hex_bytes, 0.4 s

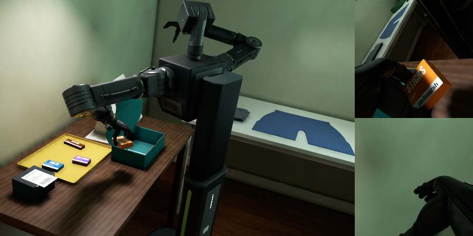R 3 352 1960, -50 77 40, -60 -64 48, 81, tips 13 -10 103, 18 89 104, 3 90 105, -11 90 102, -24 88 86. L -150 745 1351, 2 100 8, -86 6 -51, 50, tips 13 -10 105, 17 -72 105, 4 -72 105, -11 -72 103, -23 -69 91. Base. Camera 913, 5 40 91, 99 -13 0

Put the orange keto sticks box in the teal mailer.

7FF8028048008008000008008008008008008008008008008008008008008008005CC44B98F76175C52490C800800800800800800800800800800800800800800800800800800
